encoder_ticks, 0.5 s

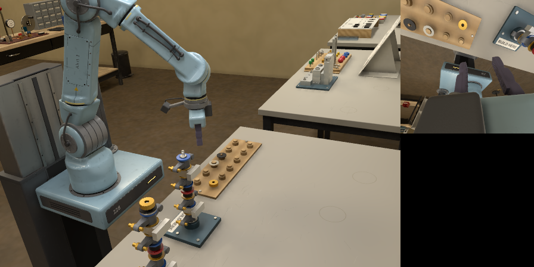R joints 1 11 25 126 -20 52 -16, 395 133 199, 0 0 -100, 51 -86 0, 42. Torso joints 542. Base. Camera 911 -698 666, -47 77 -43, 87 49 -9
2057,2171,2336,3481,1819,2639,1870,42,542,0,0,2048

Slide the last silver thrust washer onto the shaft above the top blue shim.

1898,2289,2361,3503,1731,2501,2045,42,541,0,0,2048
